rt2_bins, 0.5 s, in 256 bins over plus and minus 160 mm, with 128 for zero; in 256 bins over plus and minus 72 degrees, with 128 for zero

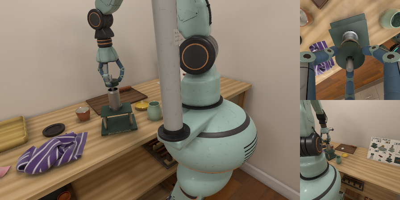R 346 133 1042, 1 0 -100, -98 -21 -1, 52, tips 0 -34 146, 30 17 146, -30 17 146. Base. Camera -321 527 1300, 66 -61 -44, -70 -71 -7

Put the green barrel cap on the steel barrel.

0 128 128 109 128 128 128 187 128 128 128 128 128 128 128 128 128 128 128 128
